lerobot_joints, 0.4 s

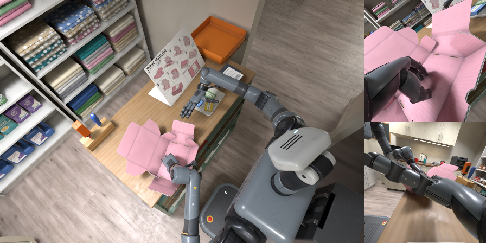R joints 27 47 -15 74 112 -95 -54, 508 -257 939, -40 40 -83, 29 91 30, 96, tips 124 1 32, 33 143 96, 6 155 99, -22 144 97. L joints 7 32 -48 122 3 -68 49, 460 47 878, 0 -12 -99, -97 23 -3, 35, tips 16 -24 122, 26 -77 124, 6 -75 123, -15 -78 121. Torso joints 721. Base. Camera 181 250 1970, 32 -35 -88, -80 -59 -6
{"right_j1.pos": 27.5, "right_j2.pos": 47.3, "right_j3.pos": -15.2, "right_j4.pos": 74.4, "right_j5.pos": 112.4, "right_j6.pos": -95.1, "right_j7.pos": -54.3, "right_grip.pos": 100, "right_thumb_x.pos": 124.0, "right_thumb_y.pos": 1.4, "right_thumb_z.pos": 32.1, "right_index_x.pos": 33.4, "right_index_y.pos": 142.9, "right_index_z.pos": 96.2, "right_middle_x.pos": 5.6, "right_middle_y.pos": 155.3, "right_middle_z.pos": 98.9, "right_ring_x.pos": -21.8, "right_ring_y.pos": 143.7, "right_ring_z.pos": 97.1, "left_j1.pos": 6.6, "left_j2.pos": 32.4, "left_j3.pos": -47.8, "left_j4.pos": 121.6, "left_j5.pos": 3.2, "left_j6.pos": -67.8, "left_j7.pos": 49.1, "left_grip.pos": 37, "left_thumb_x.pos": 15.6, "left_thumb_y.pos": -24.4, "left_thumb_z.pos": 122.2, "left_index_x.pos": 26.3, "left_index_y.pos": -77.2, "left_index_z.pos": 124.4, "left_middle_x.pos": 5.6, "left_middle_y.pos": -75.3, "left_middle_z.pos": 123.2, "left_ring_x.pos": -15.4, "left_ring_y.pos": -77.8, "left_ring_z.pos": 120.8, "t1.pos": 720.8, "forward.pos": 0.0, "left.pos": 0.0, "turn_left.pos": 0.0}

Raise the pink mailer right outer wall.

{"right_j1.pos": 26.5, "right_j2.pos": 51.3, "right_j3.pos": -14.8, "right_j4.pos": 81.1, "right_j5.pos": 114.2, "right_j6.pos": -92.7, "right_j7.pos": -33.8, "right_grip.pos": 100, "right_thumb_x.pos": 123.9, "right_thumb_y.pos": 0.6, "right_thumb_z.pos": 31.2, "right_index_x.pos": 33.6, "right_index_y.pos": 142.7, "right_index_z.pos": 95.9, "right_middle_x.pos": 5.6, "right_middle_y.pos": 156.9, "right_middle_z.pos": 96.7, "right_ring_x.pos": -22.2, "right_ring_y.pos": 143.7, "right_ring_z.pos": 97.1, "left_j1.pos": 6.0, "left_j2.pos": 32.2, "left_j3.pos": -48.2, "left_j4.pos": 120.4, "left_j5.pos": 2.8, "left_j6.pos": -66.6, "left_j7.pos": 49.4, "left_grip.pos": 46, "left_thumb_x.pos": 16.6, "left_thumb_y.pos": -16.6, "left_thumb_z.pos": 123.7, "left_index_x.pos": 26.0, "left_index_y.pos": -76.7, "left_index_z.pos": 124.4, "left_middle_x.pos": 5.6, "left_middle_y.pos": -77.4, "left_middle_z.pos": 124.0, "left_ring_x.pos": -15.9, "left_ring_y.pos": -78.5, "left_ring_z.pos": 121.0, "t1.pos": 720.2, "forward.pos": 0.0, "left.pos": 0.0, "turn_left.pos": 0.0}
